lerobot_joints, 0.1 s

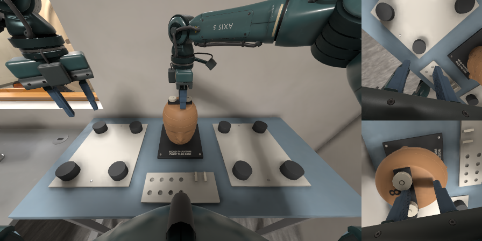R joints 122 6 -114 71 -53 84 -39, 496 -4 229, -1 0 -100, -100 -9 1, 41. L joints 122 58 -90 112 -64 108 -89, 371 254 286, 0 0 -100, 55 -83 0, 42. Torso joints 331. Base. Head 0 40. Camera 114 1 460, 76 0 -64, 0 -100 0
{"right_j1.pos": 121.9, "right_j2.pos": 6.4, "right_j3.pos": -113.6, "right_j4.pos": 71.1, "right_j5.pos": -53.2, "right_j6.pos": 84.3, "right_j7.pos": -39.1, "right_grip.pos": 38, "left_j1.pos": 121.6, "left_j2.pos": 58.2, "left_j3.pos": -90.1, "left_j4.pos": 111.6, "left_j5.pos": -63.9, "left_j6.pos": 107.9, "left_j7.pos": -88.7, "left_grip.pos": 38, "t1.pos": 331.0, "forward.pos": 0.0, "left.pos": 0.0, "turn_left.pos": 0.0, "pan.pos": 0.1, "tilt.pos": 40.1}

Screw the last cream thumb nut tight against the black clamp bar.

{"right_j1.pos": 120.9, "right_j2.pos": 7.2, "right_j3.pos": -114.1, "right_j4.pos": 68.6, "right_j5.pos": -54.3, "right_j6.pos": 84.9, "right_j7.pos": -41.9, "right_grip.pos": 38, "left_j1.pos": 121.6, "left_j2.pos": 57.9, "left_j3.pos": -90.1, "left_j4.pos": 111.6, "left_j5.pos": -63.8, "left_j6.pos": 107.9, "left_j7.pos": -88.5, "left_grip.pos": 38, "t1.pos": 331.0, "forward.pos": 0.0, "left.pos": 0.0, "turn_left.pos": 0.0, "pan.pos": 0.0, "tilt.pos": 40.1}
